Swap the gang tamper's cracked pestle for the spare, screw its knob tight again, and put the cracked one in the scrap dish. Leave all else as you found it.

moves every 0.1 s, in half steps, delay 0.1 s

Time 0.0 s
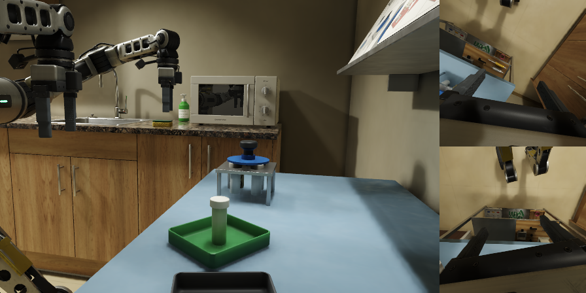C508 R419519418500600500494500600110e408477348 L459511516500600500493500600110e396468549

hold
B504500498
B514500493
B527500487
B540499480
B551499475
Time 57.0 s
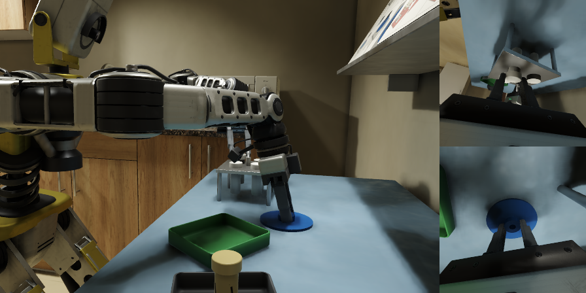C508 R536558409525597492528500596031e472503361 L514538458506577436600498506030e469489551

L500510500
hold
hold
L500500500500500500513
hold
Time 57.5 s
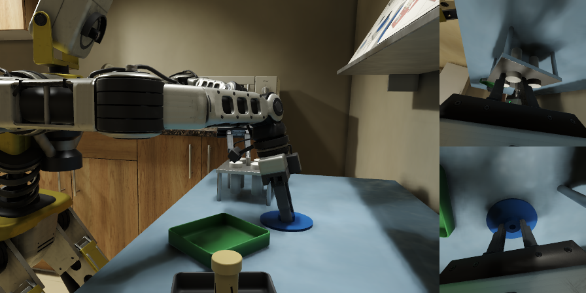C508 R536558409525597492528500596031e472503361 L514539458506577436600498506043e469489551

hold
hold
L500492500
L502474501
R500488500 L514466509504500501515
R499468502 L533474520510498501500
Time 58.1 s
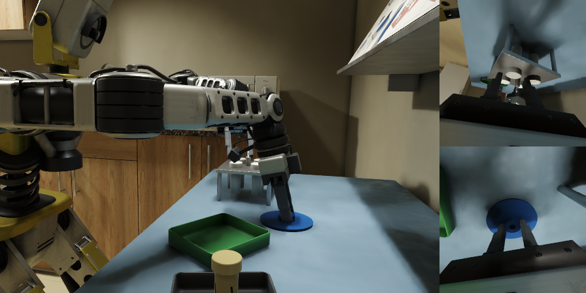C508 R536558409525597492528500596031e472503361 L515535458505577437600498506043e469488551

R499440508500496500500 L542488525515498501500e511478481
R497416520500490500500 L536496523516498502500
R494402536500484500500 L532502524520498503500
R488404553500480500500 L533506527522498504500
R482416570500478500500 L539510533527496503500
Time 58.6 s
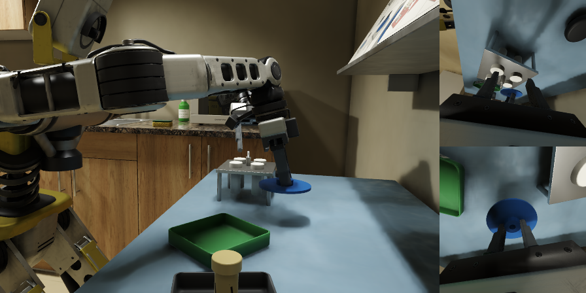C508 R534536416526596495518500598031e472492365 L525534465504587450600499508058e473483545

R476430585500478500500 L547512540532496505500
R469446595500478500500 L550514543535496504500
R462462601500478500500 L547516540533496503500
R458478600500480500500 L542516538529496502500
R457490593500486500500 L537514534527496503500
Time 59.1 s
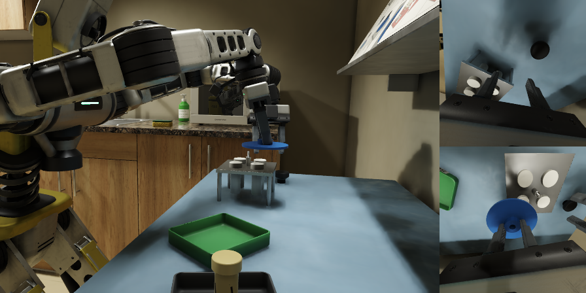C508 R525523441526596500498500600031e474485380 L537538476502597477599501511058e479479534

R464506572500490500500 L531514532523496502500
R476520543 L526514528521496501500
R490522518 L526516528519496500500
R496512505 L528522529519498500500
L526530528515498501500
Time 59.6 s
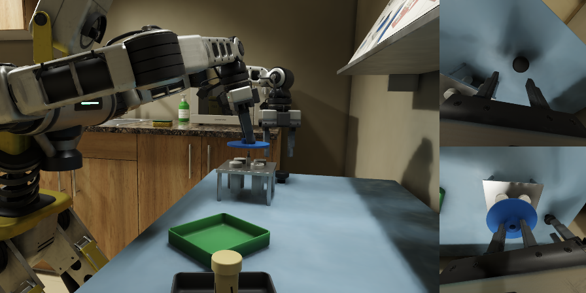C508 R519526451526596501494500600031e475486386 L544542484500600496599500514058e484480525

R500500500 L517536519508498501500
L507530509
L503514503
hold
hold
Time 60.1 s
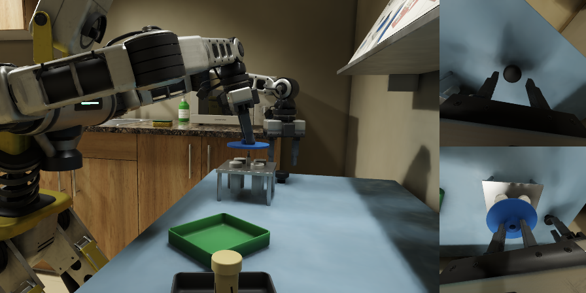C508 R519527451526596501494500600031e475486386 L547547487500600500599500515058e485483524

hold
hold
R502510501 L498516499
R503520503 L498532499
R501524503 L500542500
R500522500 L500540500
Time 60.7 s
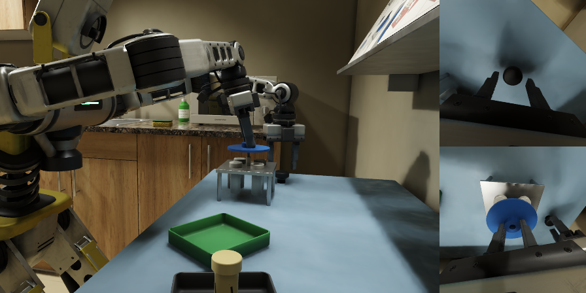C508 R520530452526596501494500600031e475487386 L547553487500600500599500515058e486485524

R500522500 L500532500
R500522500 L500522500500502500494
R500520500 L500510500
R500518500
R500512500 L500500500
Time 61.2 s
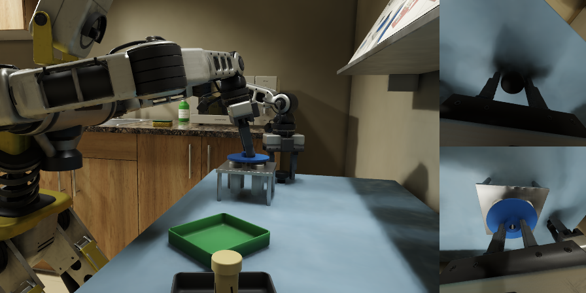C508 R520535452526596501494500600031e476490386 L547558487500600500599500514052e486487524

hold
hold
L500500500500500500478
hold
hold
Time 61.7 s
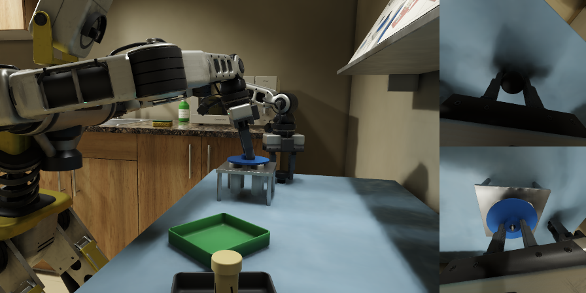C508 R520536452526596501494500600031e476490386 L547558487500600500599500515042e486487524

hold
hold
hold
R500500500500500500519
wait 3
R500490500
R500472500
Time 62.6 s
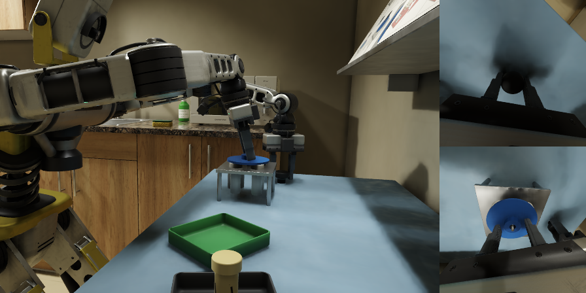C508 R520536452526596501494500600050e476490386 L547558487500600500599500515042e486487524

R497464497
R488472492500498500500
R479484486503496497490 L499490497
R474498482504492495500 L498472495
R474506482505488493500 L490450486500504500500
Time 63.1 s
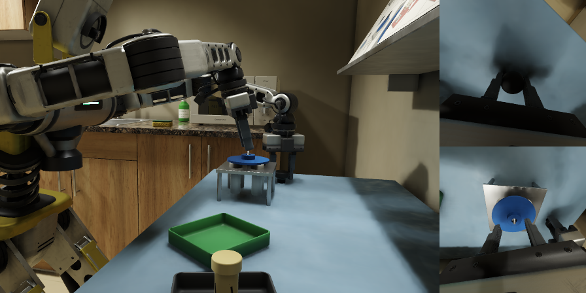C508 R517529450528596503491499600040e475487380 L546557486500600500599500515042e486486524

R474508484505486491500 L478432471500510500500
R474508484506484489500 L465426456502516501500e486452491
R472510484507480486500 L454426444502520501500
R469514480506476483500 L448434437500522500500
R463516478507474481500 L444438431500522500500
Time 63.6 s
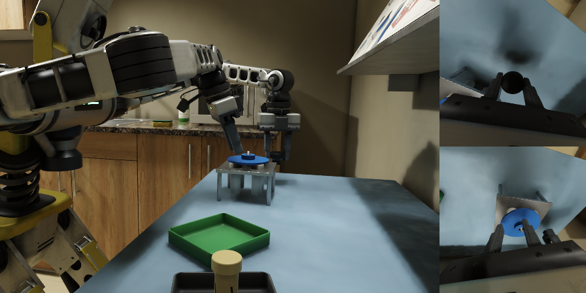C508 R510532445537592513476495597040e472490366 L538539476500600500600500502042e483475522

R461516478507474479500 L442442431499522502500
R463516478507476481500 L441446428499522502500
R468516482506480483500 L444456431499520502500
R473516486503484484500 L448468437500514500500
R479514488503486486500 L460486452500508500500
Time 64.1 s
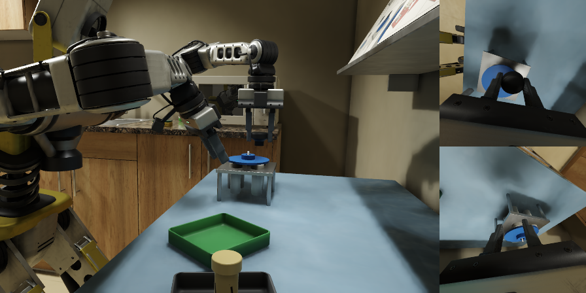C508 R500536440548583528455496589040e466495352 L524525457500600500599500483042e481467515

R482514491502486488500 L476506472
R482516491501488490500 L489514488
R482520491501492490500
R487524493503494492500
R500528500501496496500
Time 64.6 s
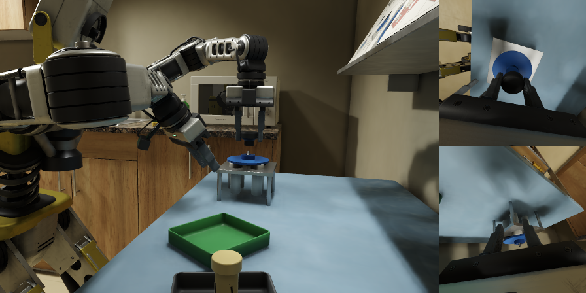C508 R495540437553577535446500584040e463500345 L519526452500600500598500481042e481467513

R505526504 L502500501
hold
R502502501
hold
hold
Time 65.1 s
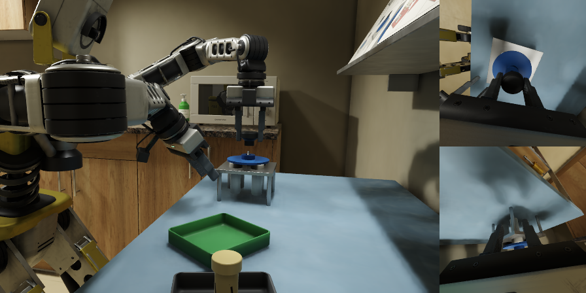C508 R496544437554577536445500583040e463502346 L519526452500600500598500481042e481467513

R500500500
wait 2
R511514506
R521528512
R526538518
R528536518
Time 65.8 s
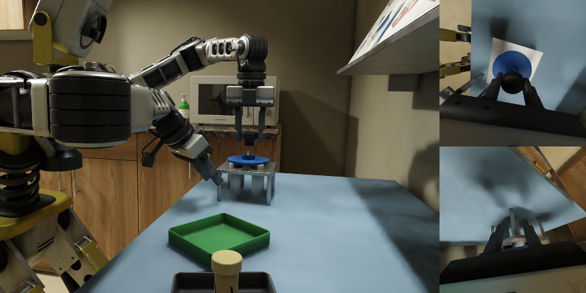C508 R500549440553577536445500583040e465505348 L519526452500600500598500481042e481467513

R521530514
R514520509
R507510505
hold
hold
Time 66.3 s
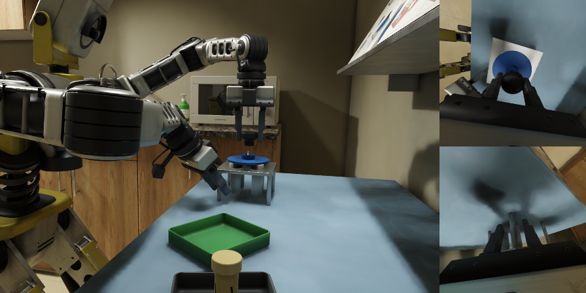C508 R503554442554577536445500583040e466508351 L519526452500600500598500481042e481467513

R500498500500500500478
hold
R500500500
hold
R498500499500500500482
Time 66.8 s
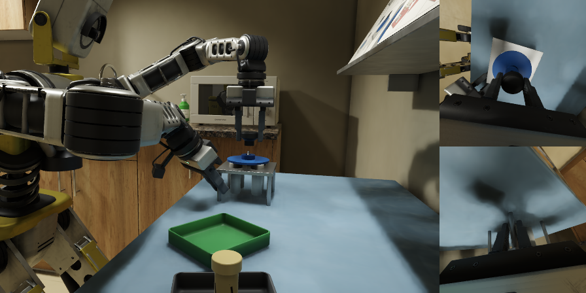C508 R503554442554577536445500583018e466508351 L519526452500600500598500481042e481467513

hold
hold
R500500500
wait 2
L499510497498500499500
L497518497
L496518499
L498514499
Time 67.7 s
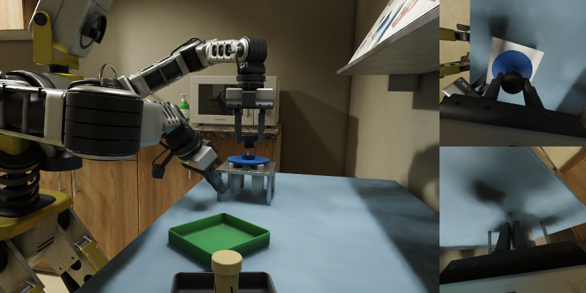C508 R503554442554577535445500583010e466508351 L519528451500600499598500481042e482468514

L500514500
L500512500
L500508500
hold
hold
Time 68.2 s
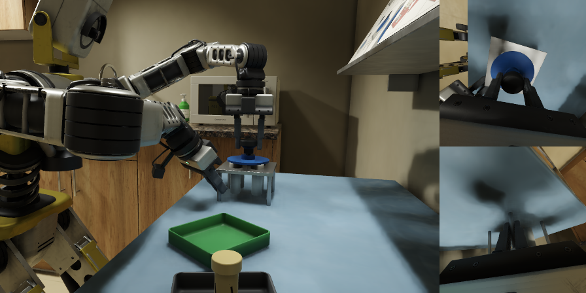C508 R503554442554577535445500583010e466508351 L519530451500600499598500481042e482469514

L498504499501546498500
L498504499501592498500
L498504499501612498500
L498504499501614498500e507516505
L498504499501614498500
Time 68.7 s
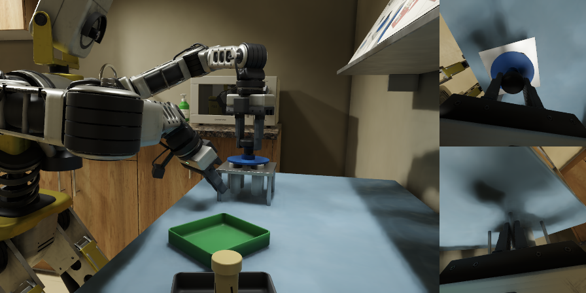C508 R503554442554577535445500583010e466508351 L519530451500600500561500420042e484472515

L498504499500614500500
L498504499500614500500
L498504499500614500500
L498504499500614500500
L498504499500614500500e504510501
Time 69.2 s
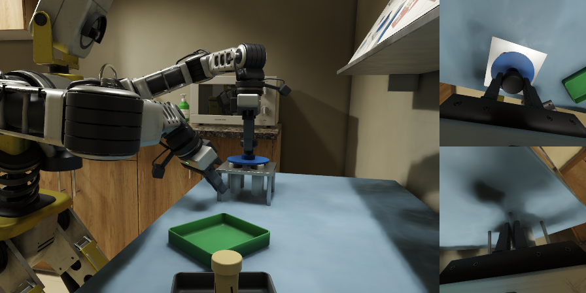C508 R503554442554577535445500583010e466508351 L519531451501600499464500407042e486477516

L498504499500614500500
L498504499501614498500
L498504499501614498500
L498504499503614499500
L498504499503614499500
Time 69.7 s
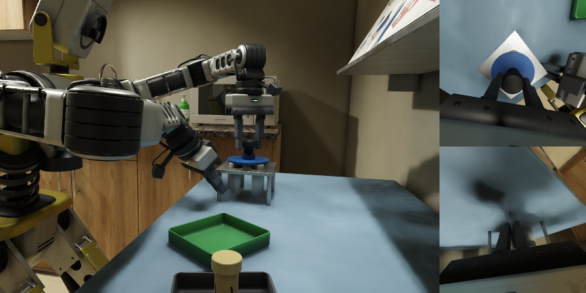C508 R503554442554577535445500583010e466508351 L519531451500600499401500483042e487481517

L498504499501614498500
L498504499501614498500
L499504497501614498500e502508501
L499502497501614498500
L499502497499614497500
